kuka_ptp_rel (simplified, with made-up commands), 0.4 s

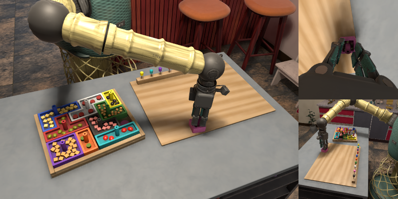R joints 115 34 56 88 -68 -73 10, 839 -190 66, 0 0 -100, 57 -82 0, 32. Torso joints 558. Base. Camera 1127 -778 748, -49 53 -69, 73 69 2

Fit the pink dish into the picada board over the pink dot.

PTP_REL {A1 -0.52, A2 0.25, A3 0.76, A4 0.05, A5 -0.56, A6 -0.38, A7 0.25}
GRIP(6.1)
